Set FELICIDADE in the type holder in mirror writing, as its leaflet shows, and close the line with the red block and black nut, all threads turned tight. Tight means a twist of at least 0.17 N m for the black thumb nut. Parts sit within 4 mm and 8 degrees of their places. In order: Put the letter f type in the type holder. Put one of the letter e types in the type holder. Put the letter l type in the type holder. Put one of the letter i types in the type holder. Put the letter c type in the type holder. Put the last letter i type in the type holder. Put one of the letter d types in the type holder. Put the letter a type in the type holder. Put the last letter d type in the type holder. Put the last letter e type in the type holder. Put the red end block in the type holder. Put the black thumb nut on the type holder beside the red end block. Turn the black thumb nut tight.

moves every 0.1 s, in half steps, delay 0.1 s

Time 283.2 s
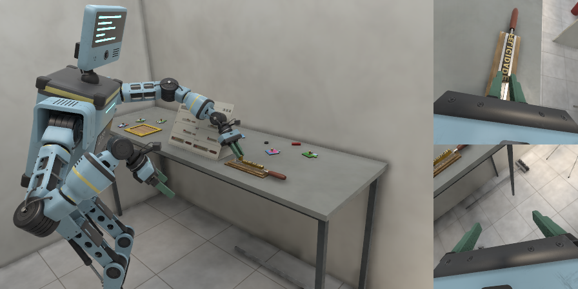C521 R454631500558579520533500406110e364627457 L521660622547574452429500429016e433585679

hold
L502500500
L506504497
L508508495502500500500
L506510497
L504508498
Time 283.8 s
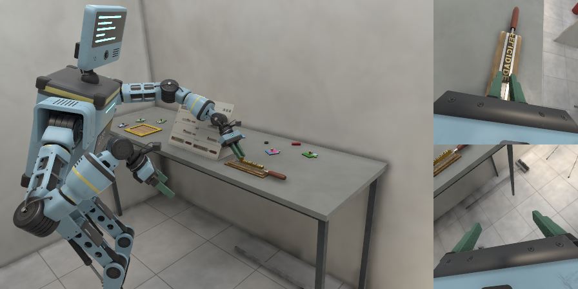C521 R454631500558579520533500406110e364627457 L522661622547574453429500429016e433587678

L502510498
L502510498
L502512500
L502510500
L502506500
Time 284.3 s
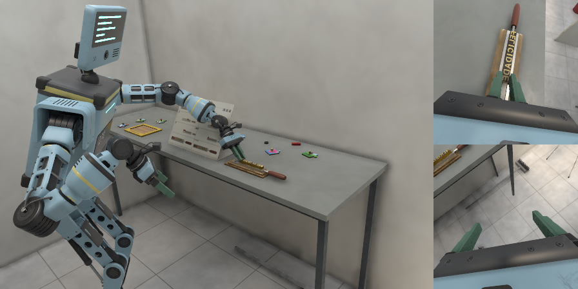C521 R454631500558579520533500406110e364627457 L522664621547574453429500429016e433589676

hold
hold
R506498501500506500494 L502502500500500500511
R512494501500514500482 L500498500
R520490502500522500500 L498482500
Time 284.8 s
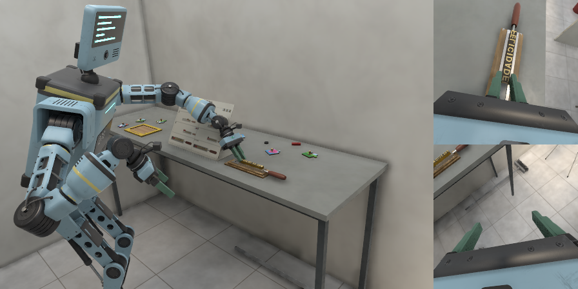C521 R456631501559579518529500404094e366626457 L522664621547574453429500430027e433589676

R526490503500528500484 L492462503500498500500
R529490505500532500500 L475440508
R531492505500536500484 L453428515502496502500
R532494503500538500500 L438424522502494502500
R532498503500536500485 L428432523502492502500e466374521
